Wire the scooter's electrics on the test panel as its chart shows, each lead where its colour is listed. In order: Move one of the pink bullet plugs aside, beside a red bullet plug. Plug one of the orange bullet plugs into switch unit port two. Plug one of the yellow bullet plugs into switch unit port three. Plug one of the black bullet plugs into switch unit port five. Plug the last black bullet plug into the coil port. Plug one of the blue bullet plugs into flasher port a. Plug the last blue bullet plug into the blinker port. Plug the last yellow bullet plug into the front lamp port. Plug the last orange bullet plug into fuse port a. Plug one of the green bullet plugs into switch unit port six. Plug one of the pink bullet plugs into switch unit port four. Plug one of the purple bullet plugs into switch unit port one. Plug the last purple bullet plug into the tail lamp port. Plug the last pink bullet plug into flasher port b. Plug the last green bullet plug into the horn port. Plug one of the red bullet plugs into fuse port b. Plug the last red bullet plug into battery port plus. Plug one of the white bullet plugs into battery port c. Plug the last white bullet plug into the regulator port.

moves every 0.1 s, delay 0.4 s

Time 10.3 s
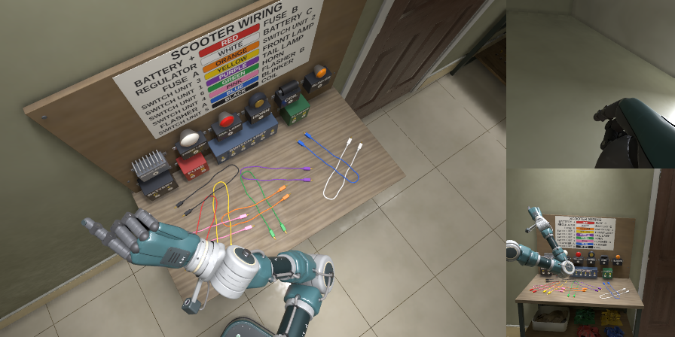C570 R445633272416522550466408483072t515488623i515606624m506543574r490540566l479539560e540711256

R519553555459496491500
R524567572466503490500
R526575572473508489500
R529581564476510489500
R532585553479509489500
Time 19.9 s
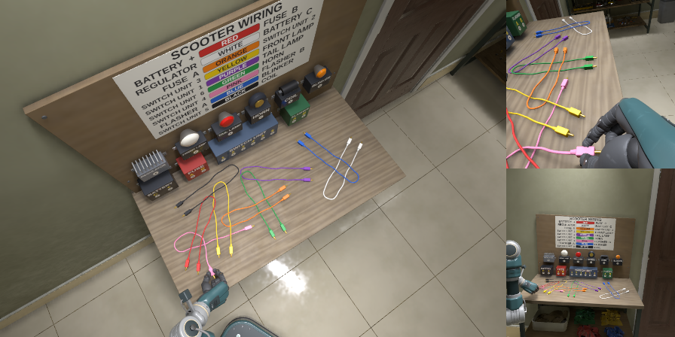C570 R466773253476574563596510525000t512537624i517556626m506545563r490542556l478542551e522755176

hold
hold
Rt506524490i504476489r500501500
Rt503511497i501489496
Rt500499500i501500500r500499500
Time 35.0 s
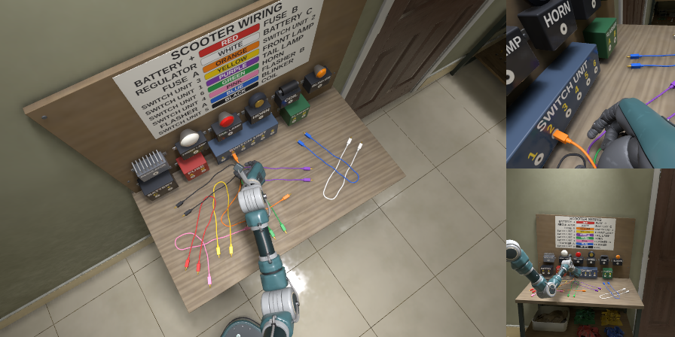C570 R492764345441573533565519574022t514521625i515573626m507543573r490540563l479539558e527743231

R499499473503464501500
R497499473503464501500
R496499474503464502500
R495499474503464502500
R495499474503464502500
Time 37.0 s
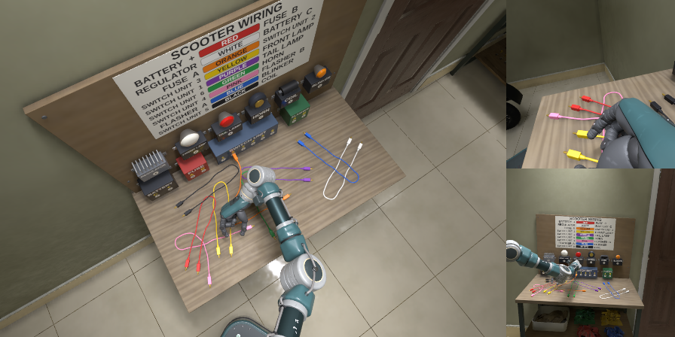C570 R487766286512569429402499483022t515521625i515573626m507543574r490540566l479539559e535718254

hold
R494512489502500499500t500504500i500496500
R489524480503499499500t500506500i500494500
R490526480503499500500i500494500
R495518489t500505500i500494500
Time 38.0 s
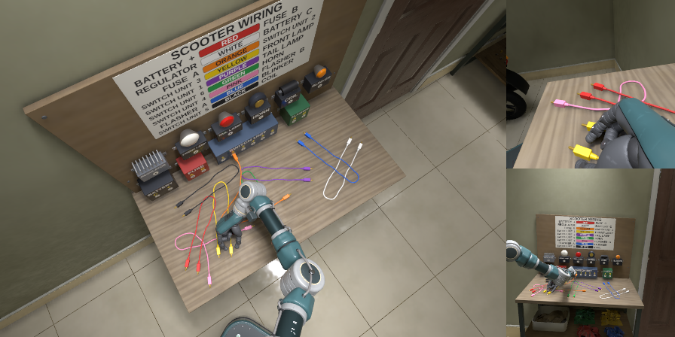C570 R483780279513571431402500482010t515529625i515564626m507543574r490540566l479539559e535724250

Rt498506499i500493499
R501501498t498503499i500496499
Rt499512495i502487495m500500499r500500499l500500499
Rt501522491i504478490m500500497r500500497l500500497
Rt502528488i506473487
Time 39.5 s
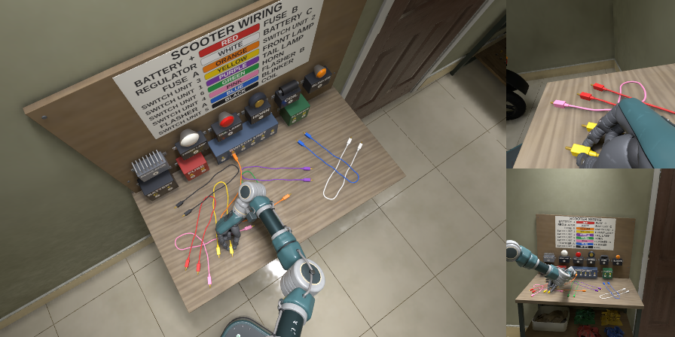C570 R483776279513572432402500482000t516535624i517556626m507544565r490541558l479541553e537723250

hold
R500495498500502500500r500501499
R501486498500506499500
R503480502500512499500
R507480512500522498500
R511484521500529497500
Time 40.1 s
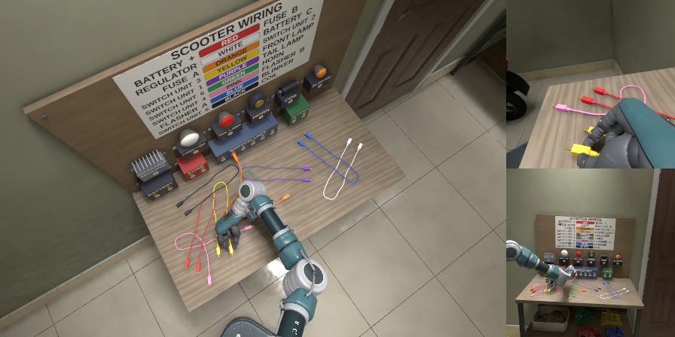C570 R483775279512572431401500483001t516535624i516557626m507545563r490542557l478542551e538722250

R513490526499532497500t502513496i502486495r500501500
R513494528499533498500t502516494i503483493
R513497528499533498500t503519493i504480492
R512498528499532497500t503521492i504478490e516501484
R512499528498532497500t503523491i502475488e514500485
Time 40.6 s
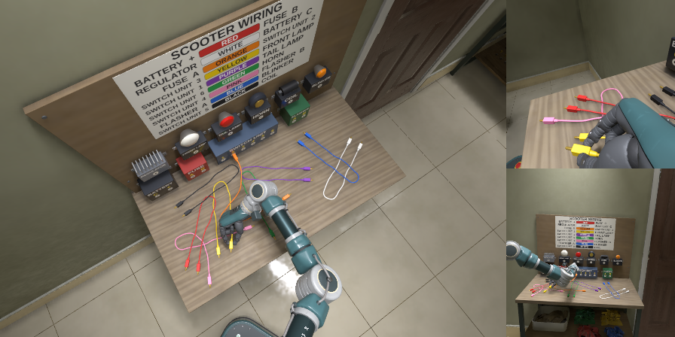C570 R485767287488572431402504521001t516535624i516557626m507545563r490542556l478542551e549719244

R512499528498533498500t505526489i499473486e513502484
R512499527498533498500t507526489
R511500526498533498500i504474487
R511500527498532499500
R511501527497532499500
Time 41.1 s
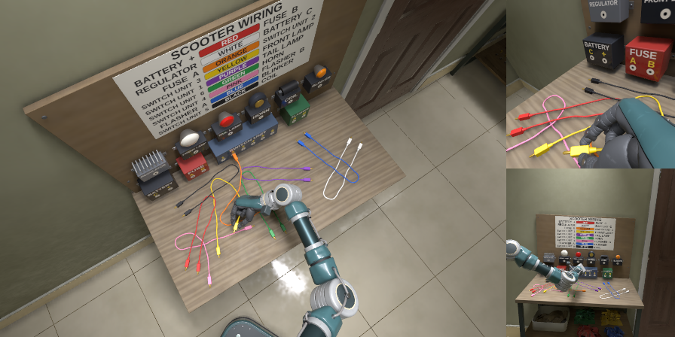C570 R490766301458571444426509567000t514536624i518556626m507545563r490543556l478542551e557720235

R510501527497533499500
R509501526497533500500
R509502526497533500500
R508501527497533500500
R507501527497533500500
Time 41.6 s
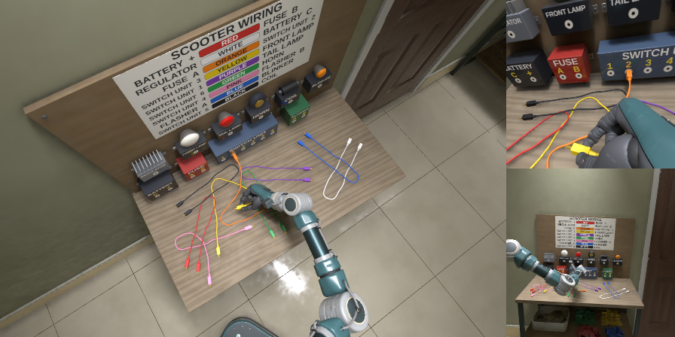C570 R495766317435571472474514596000t518535624i516556625m507545563r490543556l478542551e562720229

R507501527497533501500
R506501527497533501500
R506502527497533502500
R505502528498534502500
R504504529498533502500
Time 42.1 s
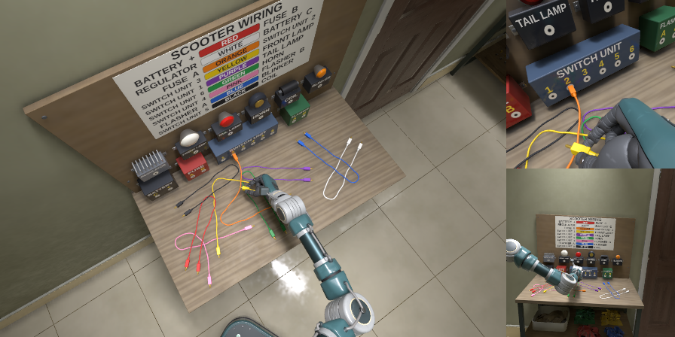C570 R500767334429570512535519592000t518535624i516556625m507545563r490543556l478542551e562721230

R500504531498531502500
R496505531498526501500
R491505527498515500500t501526489
R490504520
R494502509500501500500
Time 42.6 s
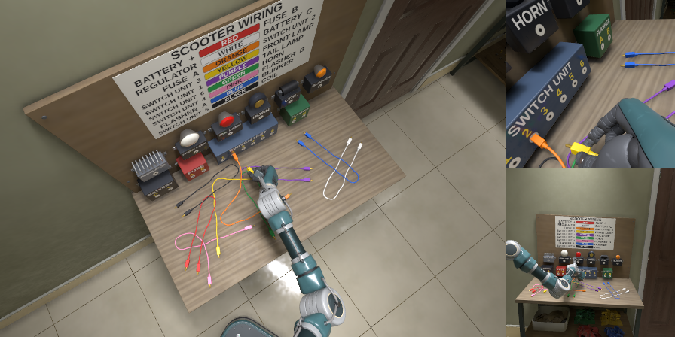C570 R503768350443568547577525558000t519535624i516556625m507545563r490543556l478542551e542733235

Rt501525490i505476489r500500499
Rt500517494i503483493m500501499
Rt499512496i502488495
hold
Rt500512496
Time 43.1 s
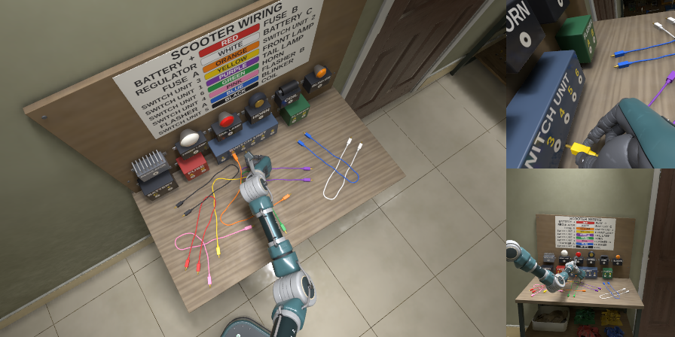C570 R500770359450568553584525547000t518535624i516556625m507545563r490543556l478542551e531733243

hold
hold
R500500501500497500500
R498501506501493500500
R497501507501492500500
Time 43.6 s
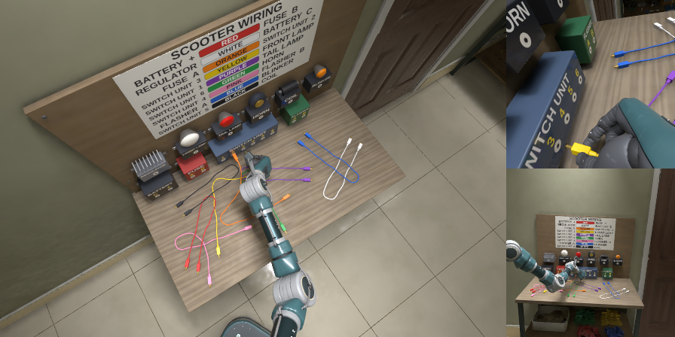C570 R500770359450568553584525547001t517535624i516557625m507546562r490543556l478542551e531733243

hold
R500499499
hold
hold
R500499500501500501500
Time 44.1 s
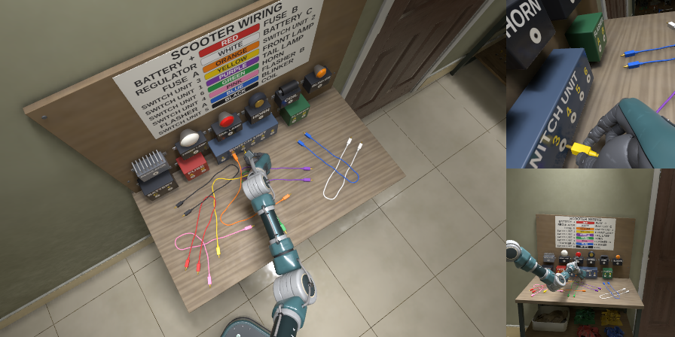C570 R499770362445568549580525554001t517535624i516557625m507546562r490543556l478542551e532731244

R499499501
R498499503501500501500
R497499504
hold
R499498500
Rt501514495i503484494
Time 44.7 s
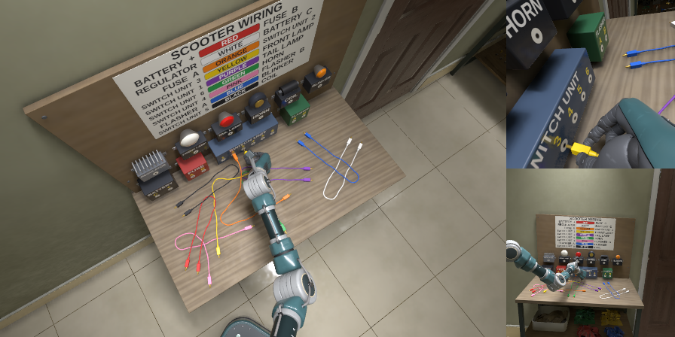C570 R498771362445567550580525555001t517535624i516557625m507546562r490543556l478542551e531731245

Rt500512496i502486495
Rt501516495i503482494
R497499501500502500500t501518494i504480492
R495499503500503500500t502521492i505477490
R493498504500505500500t502523491i503474488
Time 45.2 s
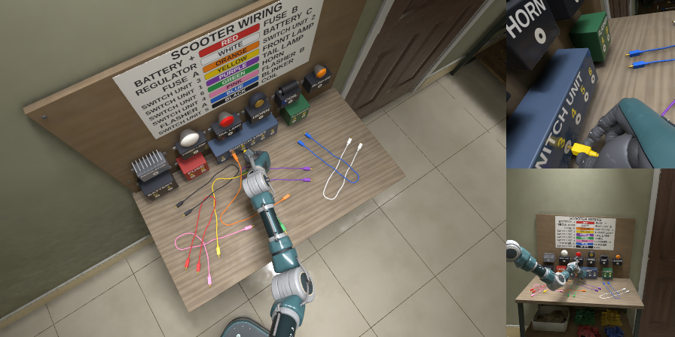C570 R498770363445567550580525555001t517535624i516557625m507546562r490543556l478542551e530731245

R492497503499505499500t503526489i501472486
R494498502t505526489i505473487
R495499502500501500500
Ri505473487
R496499501
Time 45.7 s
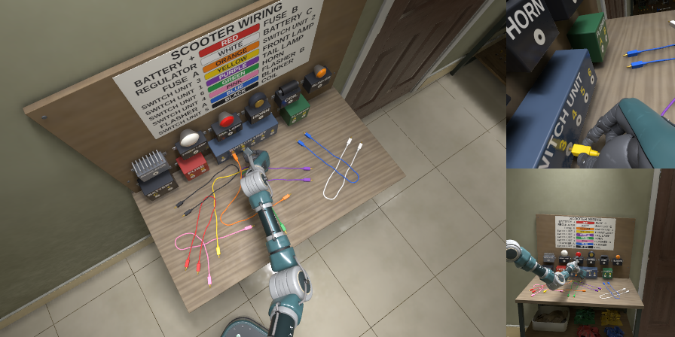C570 R497770364449568552583525549000t515536624i516556626m507546562r490543556l478542551e526731247

hold
R495499501
R494500502500501500500
R493500502500502500500t506525489
R492499503500503500500
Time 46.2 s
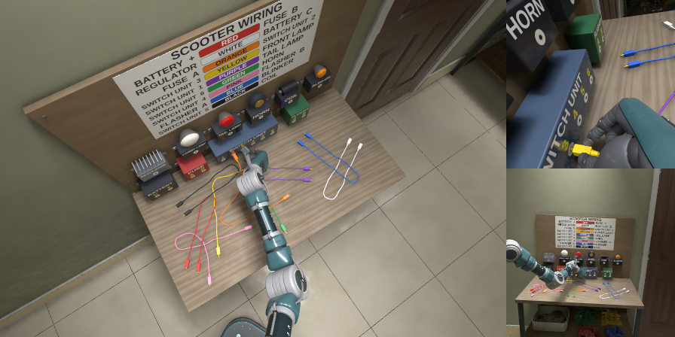C570 R497770364449568553584525548000t515536624i516557626m507546562r490543556l478542551e526731247

hold
hold
hold
R494499504
R493499504501501501500t507525490
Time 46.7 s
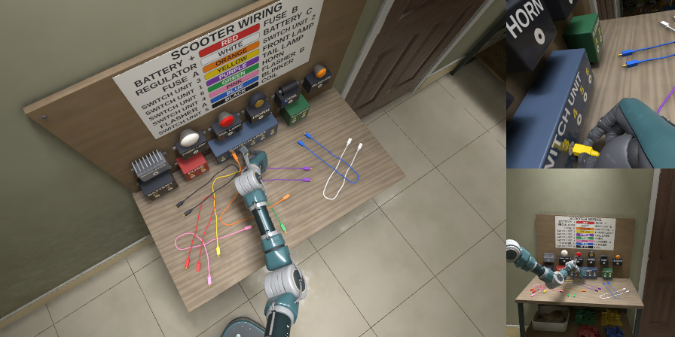C570 R496770364452569554586525545000t515536624i516557626m507546562r490543556l478542551e524731248

R492499505e494495507
R492500505500500500500
R493498504
hold
hold
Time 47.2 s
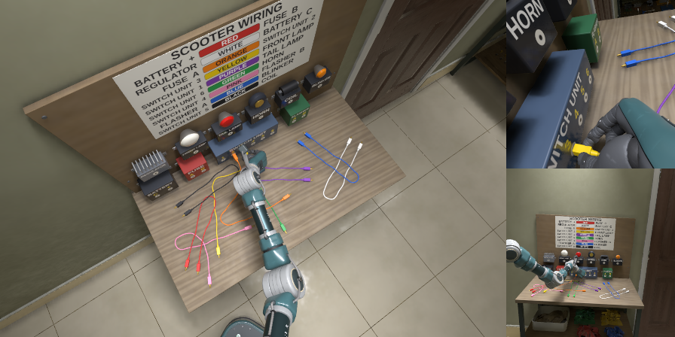C570 R496770365452569555586525544000t516537624i516557626m507546562r490543556l478542551e523731248

R497499501500500500500t504513496i502486495
R500499499t501500500i500499500
R500499499t500499500i500501500
Rt500498500i500501500
Rt500498500i500501499
R501498496t500497500i500501499
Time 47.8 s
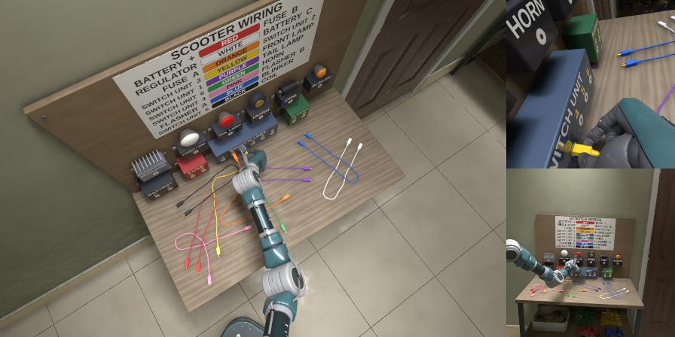C570 R496770365453570554586525544001t515536624i516559626m507546562r490543556l478542551e523730249

R507492487500497499500t500492500i499508499m500499504r500499504l501498502
R512485475501493499500t500487500i499514498m500500505r500499503l500499503
R507482458502484498500t500490500m500497506r500498507l501498506
R495484445502476498500i500505500m500500505r500499504l500499504e552504464
R481489441503471497500m499500506e547499465
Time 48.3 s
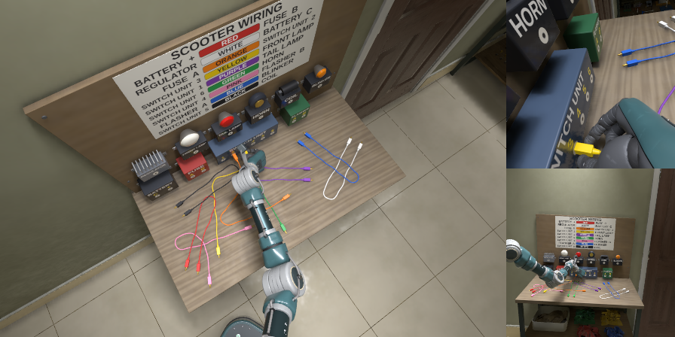C570 R496769364452570553586525545007t515532624i515563626m507545563r490542556l478542551e526731248

R469493444504469498500m499500505r500500502l500500502e538495472
R460496448504469498500i500499500e529493480
R455496452504470499500i500499500r500500502l500500502e523489489
R452497454503470499500m500500501r500500502
R450497456504469499500
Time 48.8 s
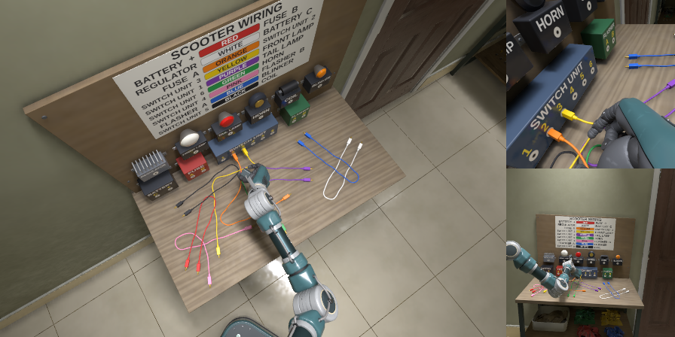C570 R492763338438570534563519575022t515522624i515573625m506544572r490541563l478540557e548732231

R448497457504469500500l501499501
R447497458504469501500e507478519
R447496458504470501500e503474526
R447497458504470501500
R446497458504470501500
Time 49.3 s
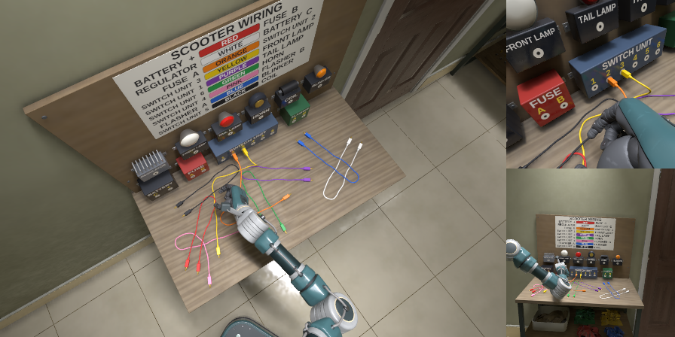C570 R468762314429571503517512598022t515521624i515573625m506543574r490541565l478540559e557726229

R446497458504469502500
R447496458503469503500
R449496458503471503500
R450496458503475502500
R453495456503480502500
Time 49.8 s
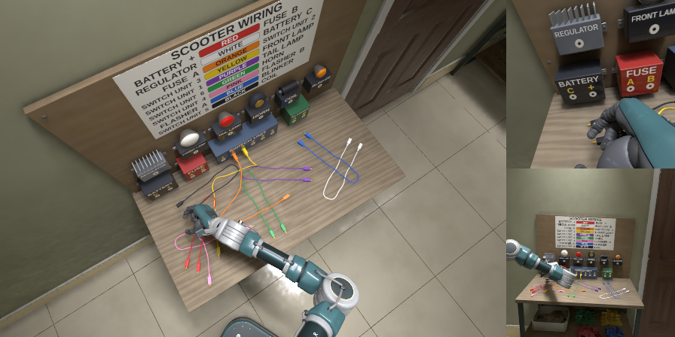C570 R438760290436570468460505591022t515521624i515573625m506543574r490541566l479539560e554714244

R464494464502488502500
R477493476
R489495489
R496497496
hold
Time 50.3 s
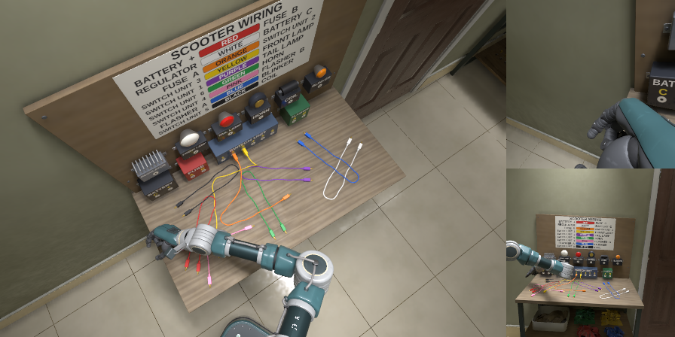C570 R417759270448570451432500573022t515521624i515573625m506543574r490541566l479539560e539715254

hold
B499498500
B497493500
B495486500
B492477501
B489470501
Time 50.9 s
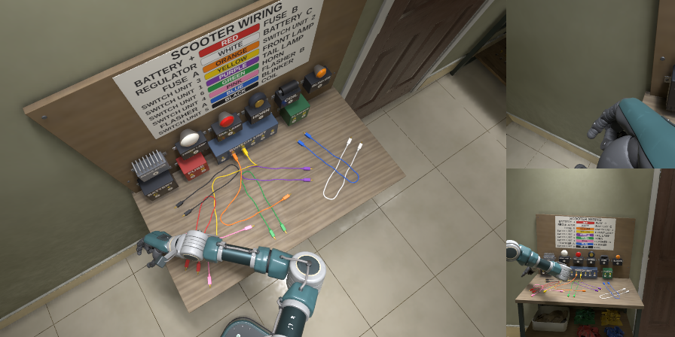C570 R415758268447569451432500573022t515521624i515573625m506543574r490541566l479539560e537717254

B486463501
B484459500
B482454500
B481451501
B481449501
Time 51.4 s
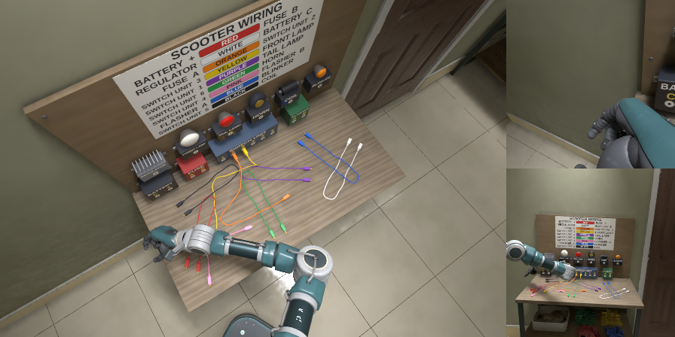C570 R425758276448569451432500573022t515521624i515573625m506543574r490541566l479539560e547716262

B481449501
B481450501
B481451501
B482454501
B484458501
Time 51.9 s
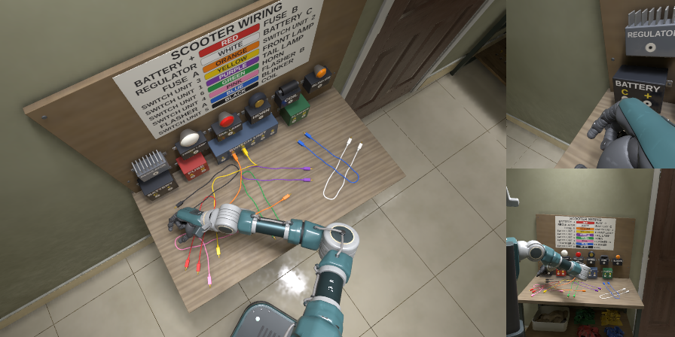C570 R445758293448569451431500573022t515521624i515573625m506543574r490541566l479539560e567716279

B486464501
B489470501
B491477500
B494484500
B497492500
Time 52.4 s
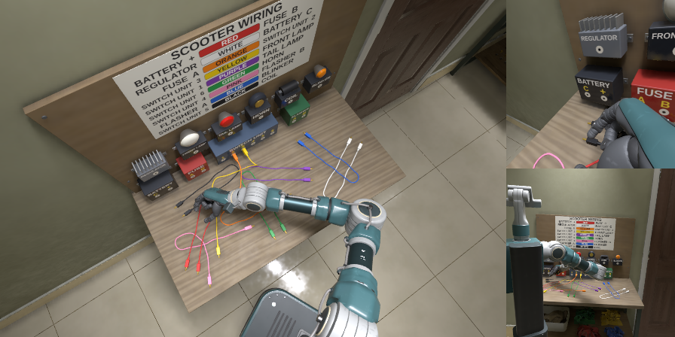C570 R462758307448569450431500572022t515521624i515573625m506543574r490541566l479539560e586717294

hold
hold
hold
hold
hold
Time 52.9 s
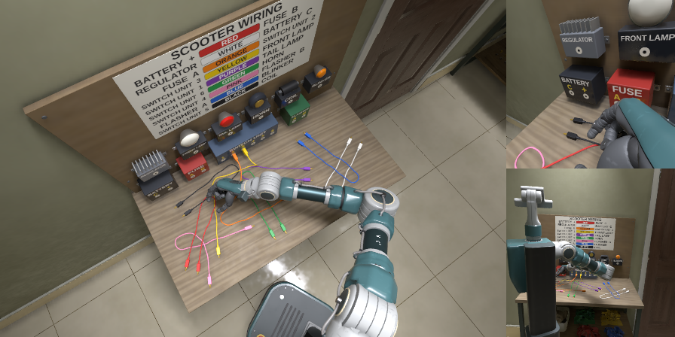C570 R470758313448569450431500572022t515521624i515573625m506543574r490541566l479539560e591717299

hold
R500499498
hold
hold
R488500499
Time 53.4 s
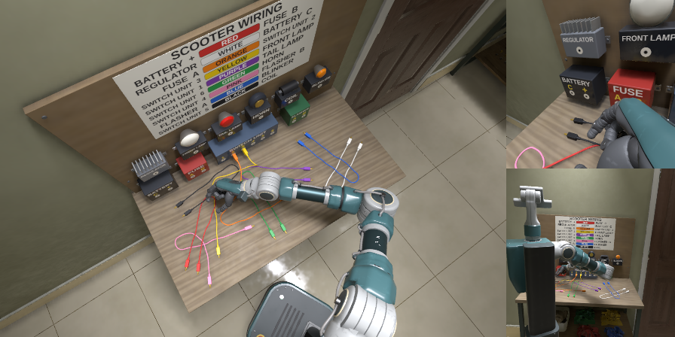C570 R469758313448569450431500572022t515521624i515573625m506543574r490541566l479539560e591717299

R475503500
R458511501
R451518502
R461524500
R480524500
R495517499
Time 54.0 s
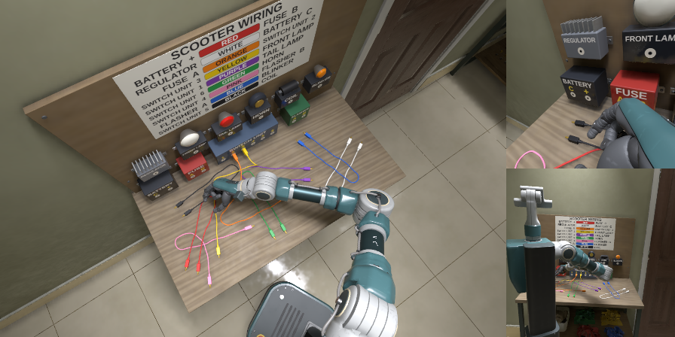C570 R463759313448569450431500572022t515521624i515573625m506543574r490541566l479539560e582723299

hold
R501500499
hold
R499501499t500502500i500498500
R491513497500499500500t500504500i500496500
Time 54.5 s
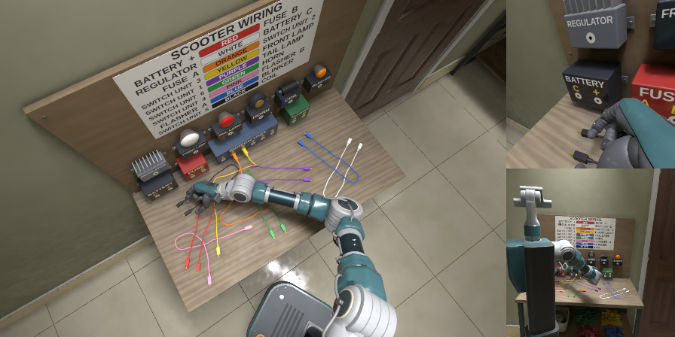C570 R449769313448569450431500572021t515521624i515573625m506543574r490541566l479539560e570730296

R483525495i500496500
R484527495501499500500t500504500i500496500
R491521497501499500500t500503500i500496500
R498514498t500503500i500496500
R500509499t500503500i500495500
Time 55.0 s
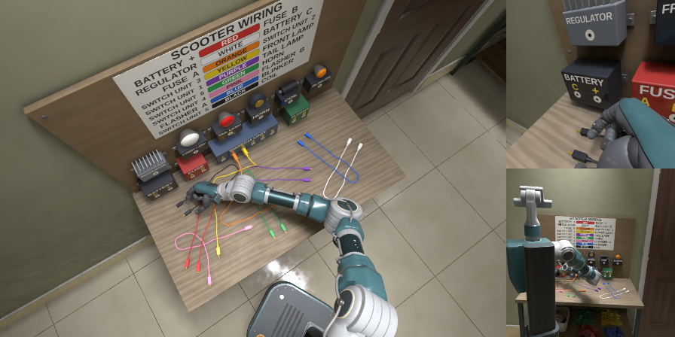C570 R446774313449569450430500571017t515525624i515570625m506543574r490541566l479539560e566732294

R501504499t500503500i500495500
Rt500503500i500495500
R500501498t499504500i500495500
Rt499504500i500495500
Rt499504500i501494500
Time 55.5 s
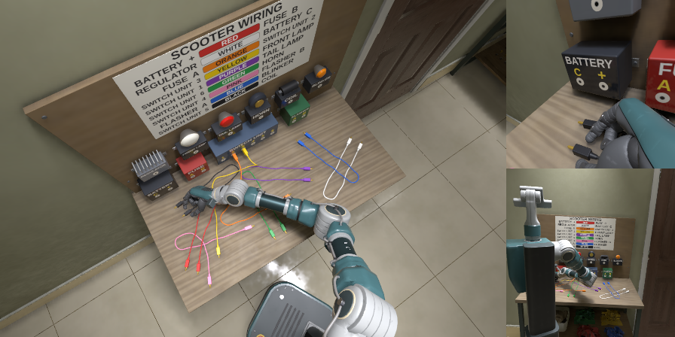C570 R444781312449570450429500571011t516528624i515565625m506543574r490541566l479539560e562735292

Rt499504500i501494500
Rt499505500i501494500
Rt499505499i501494498
Rt500515494i502485493m500500498r500500498l500501498
R500500498t501524490i504476488m500500497r500500497l500500497
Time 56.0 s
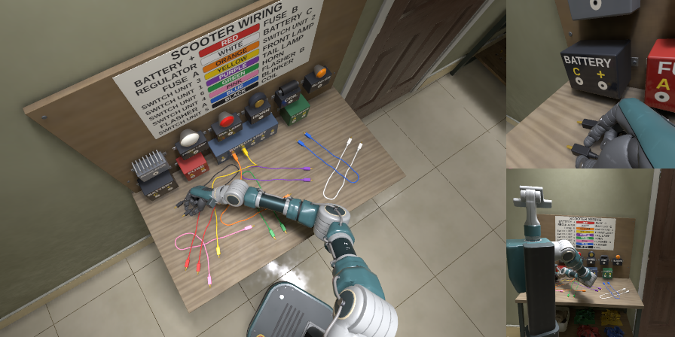C570 R444781313449570450429500571003t517532625i516558626m506543574r490541566l479539560e562735292

R500497498t501527488i505475487m500500497
R500493498i505475488m500500497r500500497l501500497
R501486498t501523491i504478490m500500497r500500497
R501482499t501514495i503485494m500500497l501501498
R501486499t501511497i502488496m500500497r500500497l500500498
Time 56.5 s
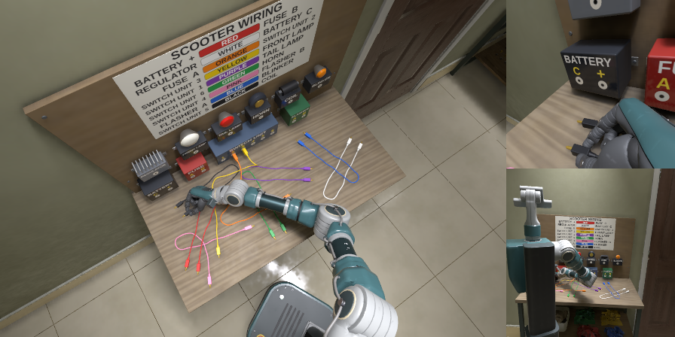C570 R444781312449570450429500571000t517534624i516555625m506544572r490540563l479539557e562735292

Rm500500497l500500498
R500498498m500500497r500501497l500500498
Rm500500497l500501498
R500496498500501500500
R501486498500504499500m500501498r499501499l500501499
